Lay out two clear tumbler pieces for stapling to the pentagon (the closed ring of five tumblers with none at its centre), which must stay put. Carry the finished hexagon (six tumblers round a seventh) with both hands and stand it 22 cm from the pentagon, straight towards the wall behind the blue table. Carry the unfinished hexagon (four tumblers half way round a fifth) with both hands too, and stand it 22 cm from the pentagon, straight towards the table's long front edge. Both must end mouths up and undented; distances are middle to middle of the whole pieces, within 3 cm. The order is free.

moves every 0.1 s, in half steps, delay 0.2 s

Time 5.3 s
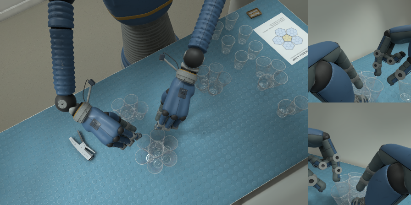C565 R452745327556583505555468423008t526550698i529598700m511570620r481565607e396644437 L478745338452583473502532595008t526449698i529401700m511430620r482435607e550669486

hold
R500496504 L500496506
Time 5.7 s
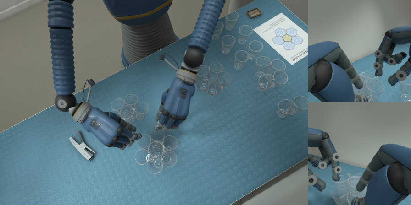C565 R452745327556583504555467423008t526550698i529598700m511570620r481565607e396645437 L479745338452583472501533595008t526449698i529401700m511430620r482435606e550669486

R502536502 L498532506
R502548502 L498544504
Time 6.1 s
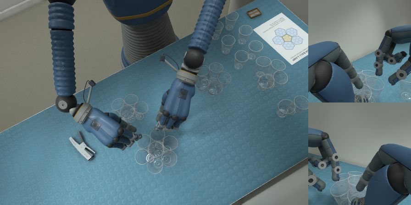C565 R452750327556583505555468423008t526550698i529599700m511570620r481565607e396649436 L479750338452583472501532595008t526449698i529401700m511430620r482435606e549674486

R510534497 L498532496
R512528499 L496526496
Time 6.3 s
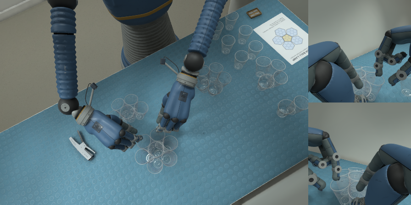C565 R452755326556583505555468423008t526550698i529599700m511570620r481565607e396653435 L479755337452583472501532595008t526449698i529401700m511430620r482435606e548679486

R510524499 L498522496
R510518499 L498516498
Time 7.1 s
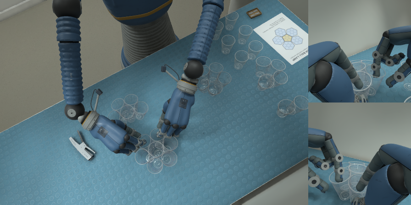C565 R454762324556583505555467423008t526550698i529599700m511570620r481565607e396660434 L479762335452583472501532595008t526449698i529401700m511430620r482435606e544688485

hold
Rt500504500i500497500 Lt500495500i500504500
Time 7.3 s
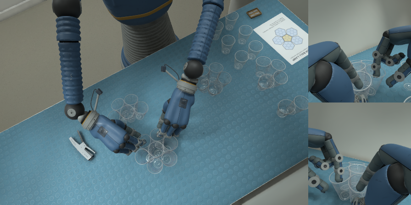C565 R454762325556583504555467423008t526550698i529599700m511570620r481565607e396660434 L479762335452583472501533595008t526449698i529401700m511430620r482435606e544688485

hold
Rt500504500i500497500 Lt500495500i501504500
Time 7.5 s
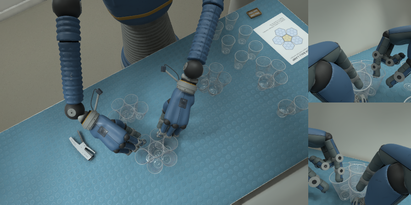C565 R454762325556583504555467423008t526550698i529598700m511570620r481565607e396660434 L479762335452583472501533595008t526449698i529401700m511430620r482435606e544688485

Rt500504500i500497500 Lt500496500i501504500
Ri500497500 Lt500496500i501504500
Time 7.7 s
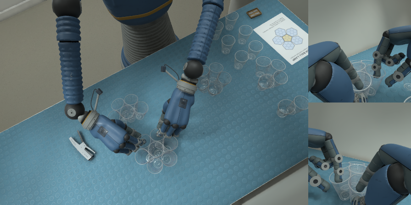C565 R454762325556583504555467423003t526554698i529596700m511570620r481565607e396660434 L479762335452583472501533595002t527445698i529405700m511430620r482435606e544688485

Rt500504500i500497500 Lt500496500i500504500
Rt500504500i500496500 L499490510t500496500i500504500
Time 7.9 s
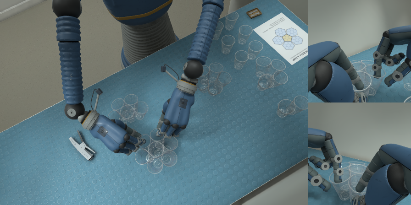C565 R454762325556583504555467423000t526556698i529594700m511570620r481565607e396660434 L479762335452583472501533595000t527442698i530408700m511430620r482435606e544688485

Lt500496500i500504500
Rt500504500i500496500 Lt500496500i501505500
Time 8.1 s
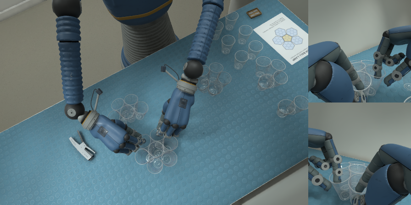C565 R454762325556583504555467423000t526559698i530592700m511570620r481565607e396660434 L479762335452583472501533595000t527440698i530410700m511430620r482435606e544687485

Rt500504500i500496500 L498492506498500500500t500496500i501505500
Ri501496500 Lt500499499i500501499m500500499
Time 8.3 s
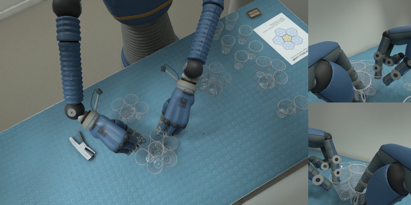C565 R454762325556583504555467423000t526561698i530590700m511570620r481565607e396660434 L479762335452583472501533595000t527438698i530412700m511430620r482435606e545687485

Rt500504500i501496500 Lt500498499i500502499m500500496r500500497
Rt500502499i500498499m500500498r500500498 Li500501499m500501495r500500495
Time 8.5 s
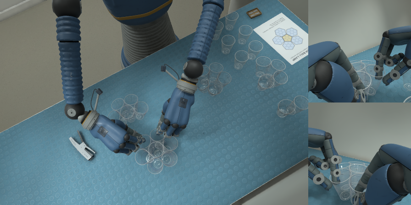C565 R454762325556583504555467423000t526562698i530588700m511570620r481565607e396660434 L479762335452583472501533594000t527438698i530413701m511430620r482435606e545688485

Rm500500495r500500496 Lt500497499i500503499m500501495r500500495
R500492504r500500495 L499486510m500500496r500499496
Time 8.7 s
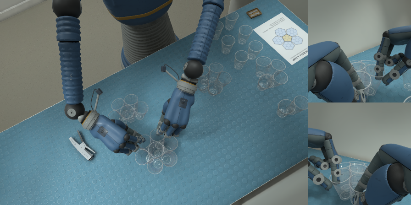C565 R454762325556583504555467423000t526563698i530587701m511570620r481565607e396660434 L479762335452583472501533594000t527438698i530413700m511430617r482435605e545688485

R502480506t500502499i500497499m500500495r500500496 L501474510
R507466508r500501497 L505460512
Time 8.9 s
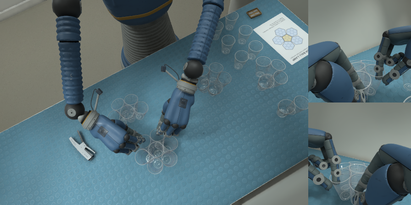C565 R454762325556583504555467423000t526563698i530587700m511570616r481565603e396660434 L478762335452583472501533594000t527437698i530413700m511430614r482435601e545688485

R511454509 L509450511
R511454509 L511454513
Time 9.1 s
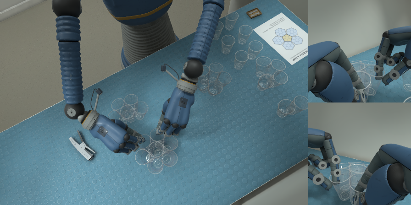C565 R455760325556583504554467423000t526563697i530587700m511570613r481565601e397658434 L479760335451583471501533594000t527437698i530413700m511430613r482434600e546685485

R507468508 L507466512
R502484504
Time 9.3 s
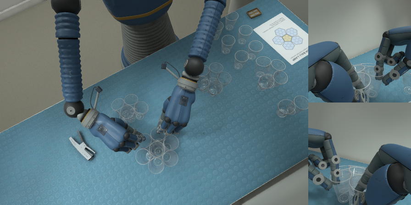C565 R456757325556583504554467423000t526563697i530587700m511570613r481566600e397656435 L480757335452583471501533594000t527437698i530413700m511430613r482434600e547683486

hold
Ri500498500m500500499r500500499 Lm500500499r500500499
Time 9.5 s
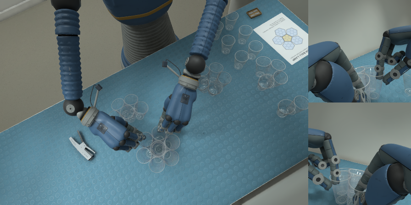C565 R456754325556583504554467423000t526563697i530587700m511570613r481566600e398653435 L481754336452583471501533594000t527437697i530413700m511430613r482434600e549680486

L496492506
R502492506 L499488508
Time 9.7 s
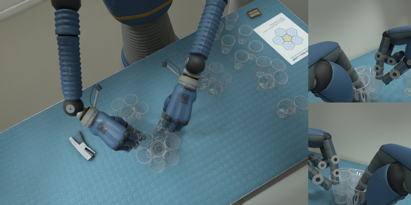C565 R456755325556583505555468423000t526563697i530587700m511570612r481566600e398653435 L480755336452583472501533594000t527437697i530413700m511430612r482434599e548680486

R507484508 L503480510
R515474511 L511470513
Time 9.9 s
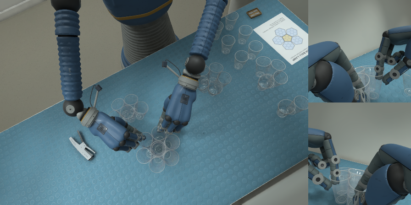C565 R456755325556583504555467423000t526563697i530587700m511570612r481566599e398653435 L480755336452583472501533594000t527437697i530413700m511430612r482434599e548680486

R531458516500498500500 L528456520500498500500
R550448524 L546446527
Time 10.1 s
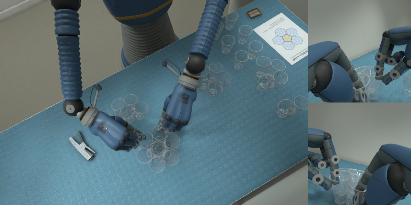C565 R457753326556583504554467423000t526563697i530587700m511570612r481566599e398652436 L481753336452583471501533594000t527437697i530413700m511430612r482434599e550678486

R575450535500496500500 L571446537500496500500e558474524
R593462543500496502500 L590458548
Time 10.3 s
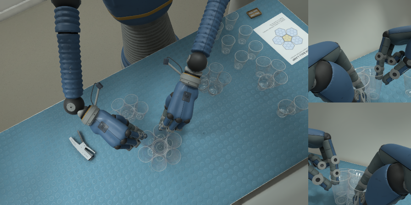C565 R461749327556583505555467423000t526563697i530587700m511570612r481566599e401648437 L485749338452583471500533594000t527437697i530413700m511430612r482434599e554673487

R610476546500494502500 L602472553500496498500
R614486548500494500500 L606482554500496498500
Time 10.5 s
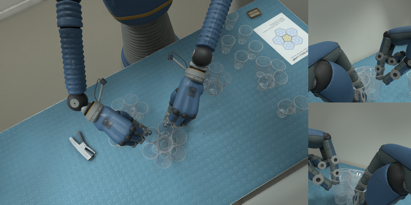C565 R466746329556583505555467424000t526563697i530587700m511570612r481566599e403646438 L490746340452583470499533594000t527437697i530413700m511430612r482434599e557670489

R614490548500494500500 L606486554502496500500
R612492548500494500500 L604490556502496500500
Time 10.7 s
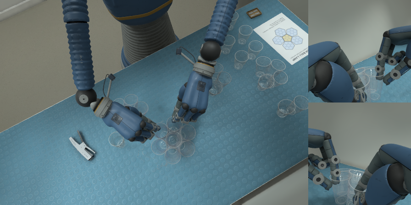C565 R476744333555583506557468424000t526563697i530587700m511570612r481566599e408643440 L500744344453583469497534594000t527437697i530413700m511430612r482434599e564666493

R614492548498492500500 L606492556502496500500
R614494548498492500500 L606492556502494500500
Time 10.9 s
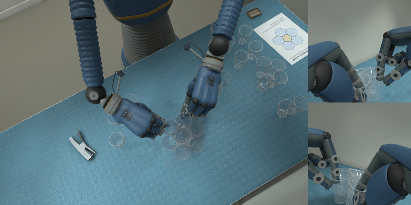C565 R488744338555583508559468426000t526563697i530587700m511570612r481566599e416642444 L512744350454583468495534594000t527437697i530413700m511430612r482434599e575661500

R612496550500492498500 L606496556502494500500
R612498548500494498500 L606498556502494500500
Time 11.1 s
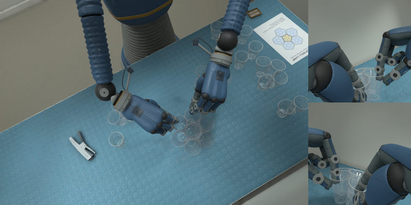C565 R496744341555583508560468427000t526563697i530587700m511570612r481566599e419642445 L520743353454582467494534594000t527437697i530413700m511430612r482434599e579660502

R612500548500494498500 L606498554502496500500
R612500548498494500500 L606500554502496500500
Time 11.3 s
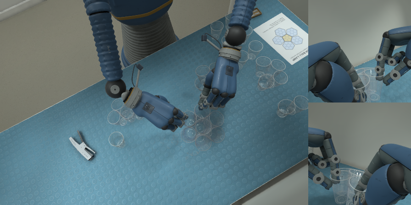C565 R506744345555583510562468428000t526563697i530587700m511570612r481566599e424642447 L530744358455582466491534594000t527437697i530413700m511430612r482434599e585659508

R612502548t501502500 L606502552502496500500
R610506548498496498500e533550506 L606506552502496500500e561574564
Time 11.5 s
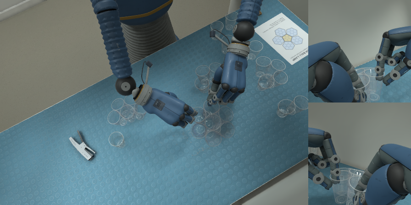C565 R517744349554583511563468430000t526563697i530587700m511570612r481566599e428644449 L540744362456583465490534594000t527437697i530413700m511430612r482434599e591659514

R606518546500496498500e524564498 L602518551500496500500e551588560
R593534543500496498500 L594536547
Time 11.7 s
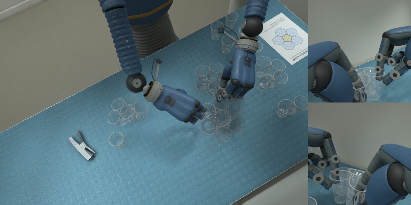C565 R530745355554583512565468431000t526563698i530587700m511570612r481566599e435646452 L552744368456583465488533593000t526437697i530413700m511430612r482434599e600664523

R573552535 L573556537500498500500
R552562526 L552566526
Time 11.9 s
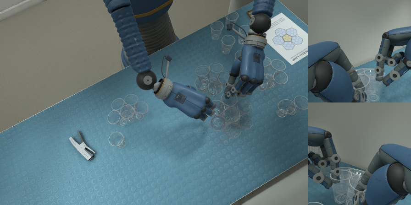C565 R539748358553584514566469432000t526563698i530587700m511570612r481566599e437650453 L561747372457583464487534593000t526437697i530413700m511430612r482434599e605669529

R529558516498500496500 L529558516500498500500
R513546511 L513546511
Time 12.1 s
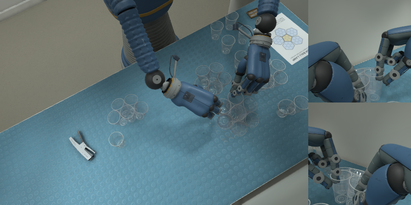C565 R545754361553584514567469432000t526563698i530587700m511570612r481566599e439656453 L567753375457583464487533593000t526437697i530413700m511430612r482434599e607677533

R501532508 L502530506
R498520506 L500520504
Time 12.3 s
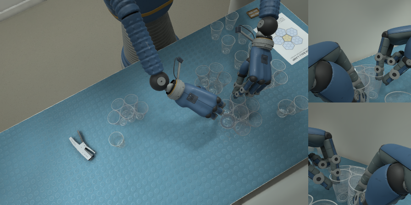C565 R547758361553584514567469433000t526563698i530587700m511570612r481566599e440659453 L569757375457583464486533593000t526437697i530413700m511430612r482434599e607680533

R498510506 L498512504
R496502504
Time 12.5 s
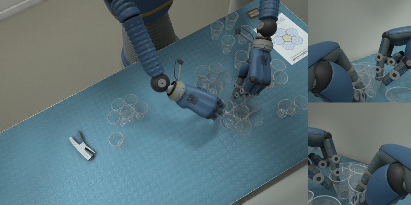C565 R547761362554583514567468433000t526563698i530587700m511570612r481566599e440663452 L570761376457583464486533593000t526437697i530413700m511430612r482434599e607684534

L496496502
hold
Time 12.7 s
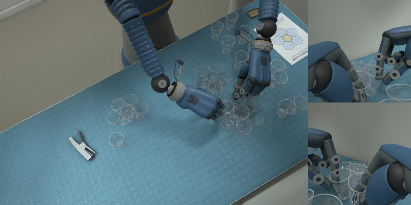C565 R548762362554583513567467433000t526563698i530587700m511570612r481566599e440663452 L570762376457583464486533593000t526437697i530413700m511430612r482434599e607685534

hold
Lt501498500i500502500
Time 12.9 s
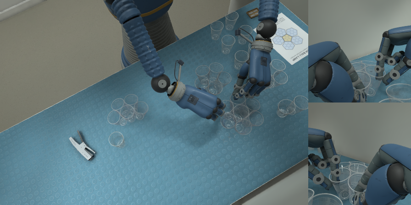C565 R548762362554583513566467433000t526563698i530587700m511570612r481566599e440663452 L570762376457583464486533593000t526437697i530413700m511430612r482434599e607685534

Rt500501500i500499500 Lt500499500i500501500
Rt500499500i500501500 Lt500501500i500499500
Rt500497500i500502500 Lt500502500i500497500
Rt500496500i499504500 Lt500504500i500496500
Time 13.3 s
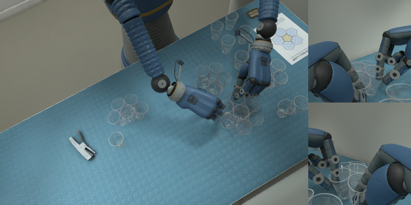C565 R548762362554583513566467433000t526563698i530587700m511570612r481566599e440663452 L570762376457583464486533593000t526437698i530413700m511430612r482434599e607685534

Rt500495500i499506500 Lt500505500i499495500
Rt500491500i499510500m500500503r500499504 Lt500509500i498491500m500500504r500501504
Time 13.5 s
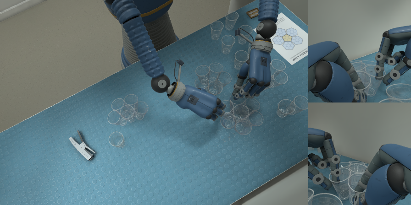C565 R547762362554583513566467433000t526562698i530588700m511570612r481566599e440663452 L570762376457583464486533593000t526438698i530412700m511430612r482434599e607685534

Rm500499505r500499505 Li499492500m500501505r500501506
Rm500499505r500499505 Lt500505500m500501505r500501506
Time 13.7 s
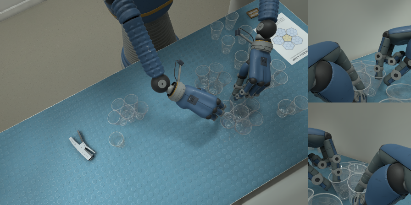C565 R547762362554583513566468433000t526558698i530592700m511570612r481566599e440663452 L570762376457583464486533593000t526442698i530408700m511430612r482434599e607685534

Rm500500504r500500503 Lm500500504
Rm500501503r500500502 Lt500501500r500500502
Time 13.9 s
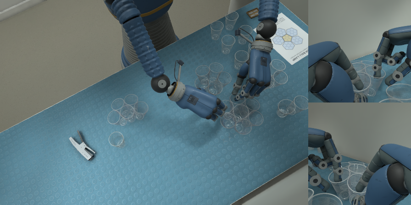C565 R547762362554583513566468433006t526552698i529598700m511569616r481565603e440663452 L570762376457583464486533593005t526448698i529403700m511431616r482435604e607685534

hold
R494492504r500500501 L496492502
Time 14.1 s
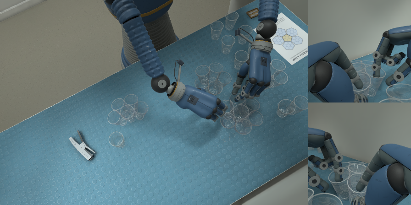C565 R547762362554583513566468433007t526552698i529599700m511569618r481565605e440663452 L570762376457583464486533593007t526448698i529402700m511431618r482436606e607685534

R492482507t500499500 L494480506
R490468507e490500495 L495466508
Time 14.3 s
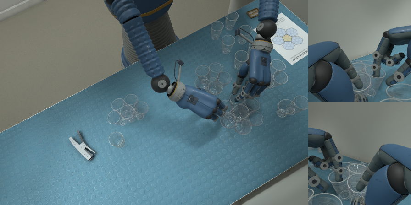C565 R547762362554583513566468433007t526551698i529599700m511570619r481565606e440663452 L570762376457583464486533593007t526449698i529401700m511430619r482436606e607685534

R487446509e481476491 L495444514
R477430510 L491428517e504464502
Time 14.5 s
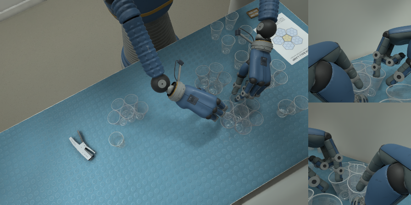C565 R547761362554583513566467433008t526551698i529599700m511570619r481565606e440661452 L570761376457583464486533593007t526449698i529401700m511430619r482435606e608683535

R451416512502502496500 L467414520500502500500
R425416516502502494500 L439412519500504500500
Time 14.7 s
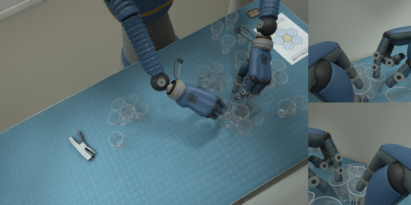C565 R547757363554583513566467433008t526550698i529599700m511570619r481565606e437655452 L570756377457582463485534593007t526449698i529401700m511430619r482435606e609678536

R393436516503502492500 L403432515500506502500
R373460513503500492500 L378456509500508502500
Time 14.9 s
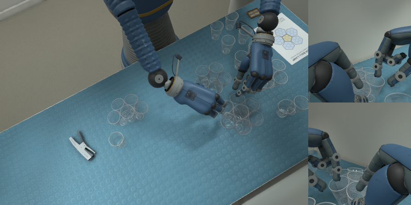C565 R545751363555583512566467432008t526550698i529599700m511570619r481565606e436650452 L569751378457582463486534593007t526449698i529401700m511430619r482435606e610674537

R363478512505500492500 L364476506500508502500
R361486512505500490500 L362484504500508502500
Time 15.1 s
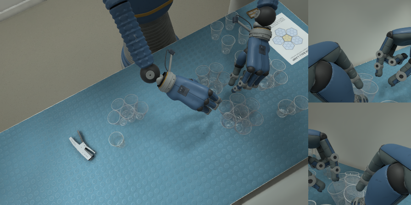C565 R534743365558581511563464431008t526550698i529599700m511570619r481565606e428636452 L559743380455581463487535593007t526449698i529401700m511430619r482435606e608661534

R363486514505500490500 L364482506500508502500
R361488516505500490500 L364484508500508502500
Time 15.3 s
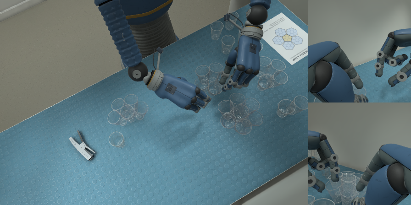C565 R525742365559580510562463430008t526550698i529599700m511570619r481565606e425633451 L551742380454581464488535593007t526449698i529401700m511430619r482435606e605657532

R361490514505502490500 L364486508498510502500
R361494512505502490500 L364490506498510502500
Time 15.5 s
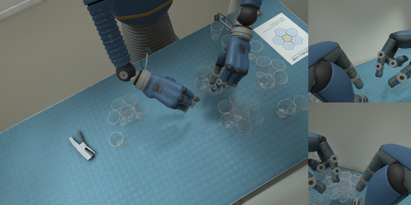C565 R513741366562577510559461429008t526550698i529599700m511570619r481565606e417628449 L539741380452580464489535593007t526449698i529401700m511430619r482435606e600648526

R359500512505502490500 L366494504498510504500
R361502512505500490500 L366498504498510504500
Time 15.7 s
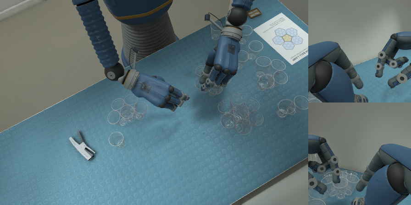C565 R498740368566575509556459428008t526550698i529599700m511570619r481565606e406624447 L525739381451579465492536593007t526449698i529401700m511430619r482435606e591640519

R359506512505502490500 L366500506498508504500e427494437
R359508512505502488500 L366502508498508504500e423498437
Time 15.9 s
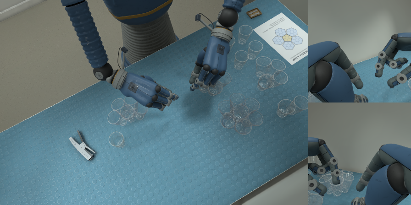C565 R487739369569572509554458427008t526550698i529599700m511570619r481565606e398623445 L513739381449579466494537593007t526449698i529401700m511430619r482435606e585638514

R361510514505502488500 L368504508498508504500e421500440
R361512514505502488500 L370506506498508504500e426510443
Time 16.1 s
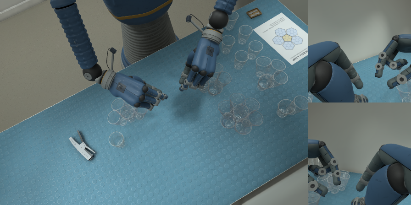C565 R478740369570571508552457427008t526550698i529599700m511570619r481565606e394623445 L504740381447578466495537593007t526449698i529401700m511430619r482435606e582637511

R363512514505502490500 L370508506498508502500
R363516514505502492500 L370510506496508504500
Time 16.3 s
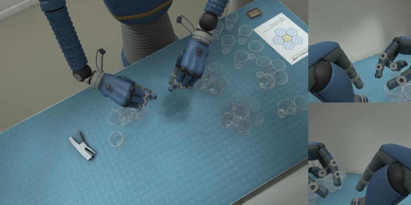C565 R462740371574567508549455425008t526550698i529599700m511570619r481565606e381624442 L489740382445577467497537593007t526449698i529401700m511430619r482435606e571634504

R363516514503502492500 L372510507
R367516514503502492500 L376512507496506504500
